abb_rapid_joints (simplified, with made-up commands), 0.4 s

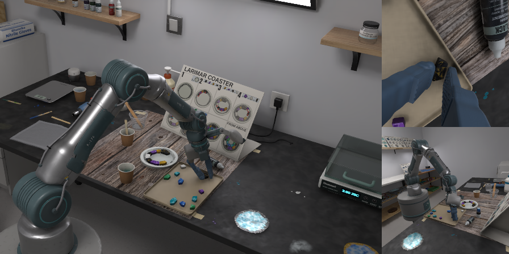R joints 32 40 94 -19 33 139, 563 -380 19, 12 -28 -95, 39 -87 30, 16. Torso joints 45. Base. Camera -878 -606 1034, 85 18 -49, 24 -97 5
MoveAbsJ [31.7,40.4,93.8,-18.9,32.7,139.2], v10, fine, tool0;
g_MoveTo 16.5;
Set_torso [44.5];
Set_base [0.0,0.0,0.0];

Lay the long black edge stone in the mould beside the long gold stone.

MoveAbsJ [31.6,40.8,94.1,-19.7,31.9,139.9], v20, fine, tool0;
Set_base [0.0,0.1,0.0];
